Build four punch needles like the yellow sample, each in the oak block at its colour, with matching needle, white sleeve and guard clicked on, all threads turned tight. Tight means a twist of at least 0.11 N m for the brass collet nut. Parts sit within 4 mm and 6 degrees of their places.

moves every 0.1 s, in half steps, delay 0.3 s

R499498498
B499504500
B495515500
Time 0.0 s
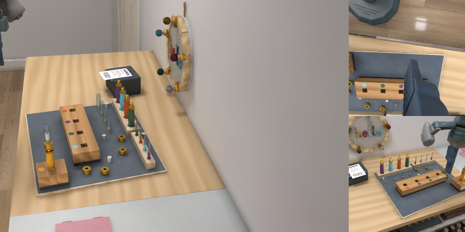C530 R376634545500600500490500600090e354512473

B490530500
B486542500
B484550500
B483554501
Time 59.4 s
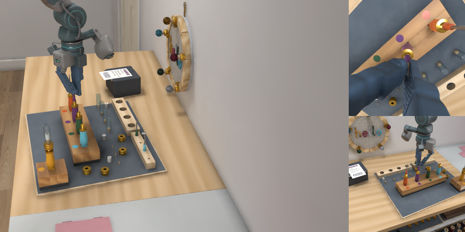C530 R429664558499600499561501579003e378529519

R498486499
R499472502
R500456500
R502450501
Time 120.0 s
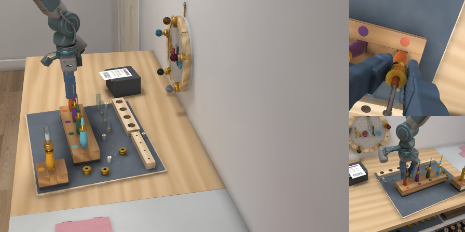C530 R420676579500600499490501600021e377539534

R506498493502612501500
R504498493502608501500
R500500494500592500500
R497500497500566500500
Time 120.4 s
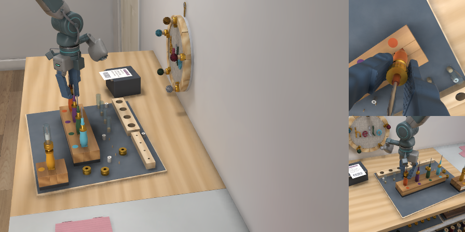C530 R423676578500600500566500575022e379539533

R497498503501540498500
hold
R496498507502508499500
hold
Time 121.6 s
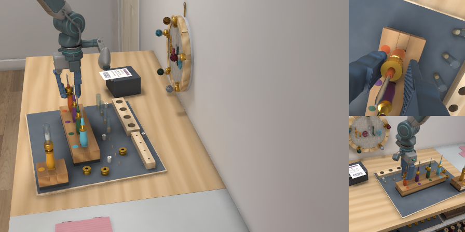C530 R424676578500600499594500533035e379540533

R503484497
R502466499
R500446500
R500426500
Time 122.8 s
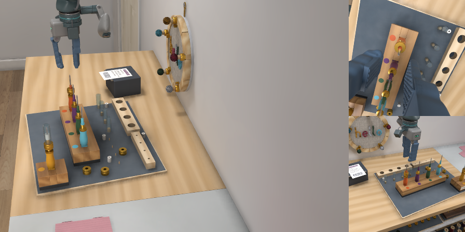C530 R426646576500600500593500537035e370527522

R555528441500448500500
R552536442499442498500
R549540446499438498500
R547540447501436498500
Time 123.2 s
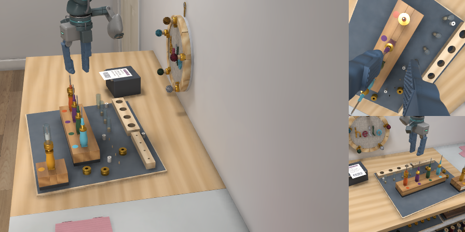C530 R438648564499600500577501564035e376528517

R546542449500436500500
R546544451500436500500
R543548452500436500500
R543550452501436498500
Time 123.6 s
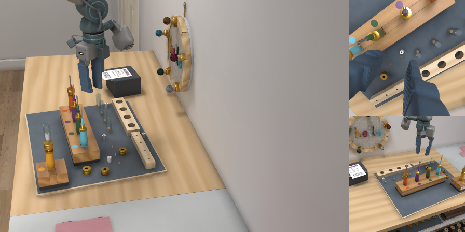C530 R449658553500600500539500592035e385533514

R541554454501438498500
R540560455501444498500
R537564459499450498500
R529566467499460498500
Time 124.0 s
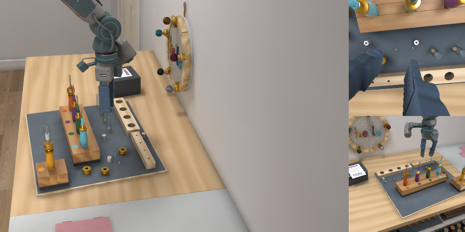C530 R457668544499600500498500600035e392538513

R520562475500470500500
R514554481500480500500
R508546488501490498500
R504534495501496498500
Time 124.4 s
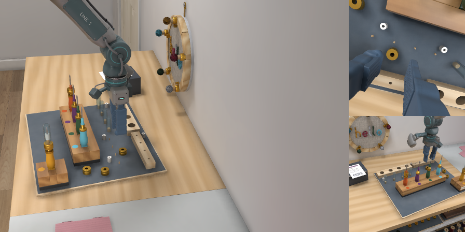C530 R465684536499600500462500593035e404550511

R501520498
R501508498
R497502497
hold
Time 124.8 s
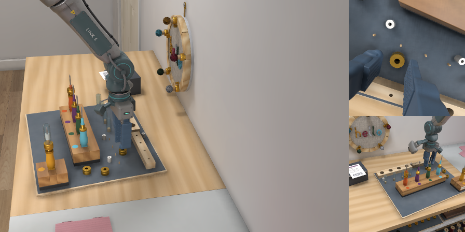C530 R467692534500600500458500591035e408555511

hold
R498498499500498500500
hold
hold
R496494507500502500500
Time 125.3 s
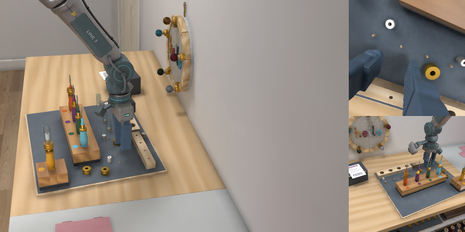C530 R467693534500600500458500591035e408556511

R492492519500504500500
R487490536501508498500
R485490550501512498500
R483494551500510500500
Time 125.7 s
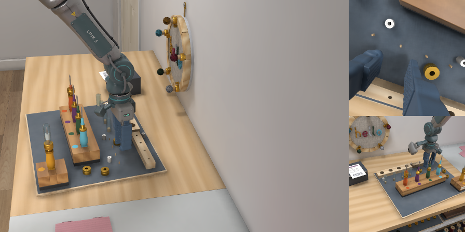C530 R466693535500600500458500591035e408556513

R486498542500508500500
R490502526500506500500
R494504513
R497504503502500501500
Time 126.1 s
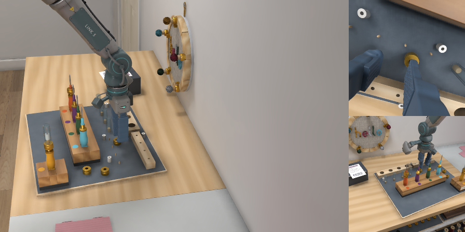C530 R463692546500600500464500593035e405556518

hold
hold
hold
R498500499
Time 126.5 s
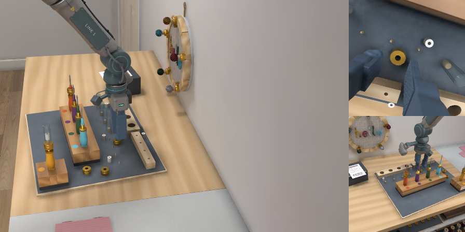C530 R463693548500600500466500594035e405557520

R499506498
R499516498
R499522498
R499522498
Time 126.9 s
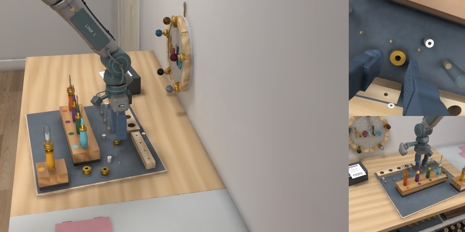C530 R463693549500600500466500594035e405557520

R499518496
R500512494
R499508496
hold
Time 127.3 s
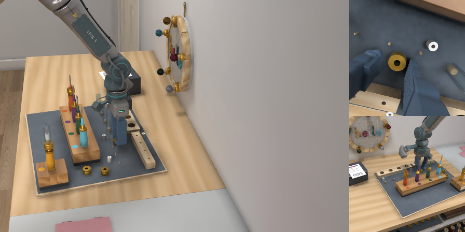C530 R463698548500600500466500594035e407560520

hold
R499498498500500500466
hold
hold
hold
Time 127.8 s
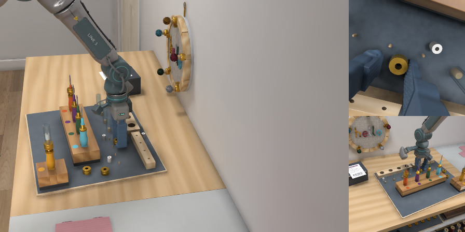C530 R463700548500600500466500594035e408562520

R499496498
R499488498
R498476499
R496456499500498500500
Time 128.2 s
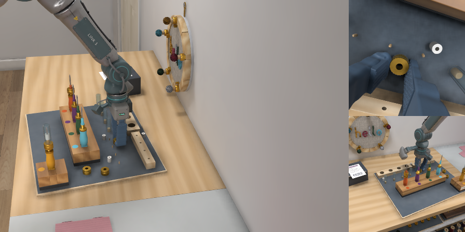C530 R463700548500600500466500594024e408562520

R494438498500492500500
R491420502500478500500
R482412503500462500500
R476414505500450500500
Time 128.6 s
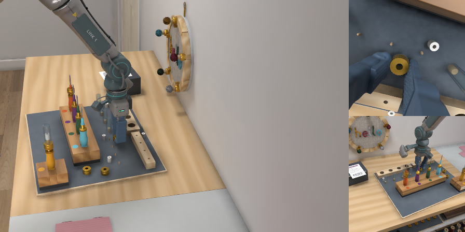C530 R463694548500600500465500594024e405556519

R467420505499440502500
R462428508499434502500
R457434510499432502500
R450440513500430500500
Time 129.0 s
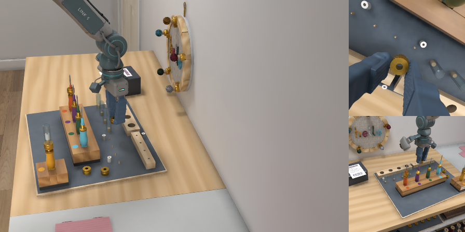C530 R460678549501600500443500582024e399546517

R446444513500430500500
R442448514499430502500
R439452516499432502500
R435456516499440502500
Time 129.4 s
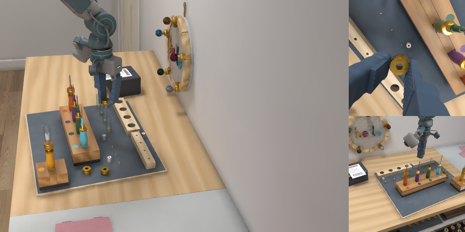C530 R449663552501600501407500537024e386533515

R435460516500448500500
R437466515500458500500
R444474513499470502500
R455490512499482502500
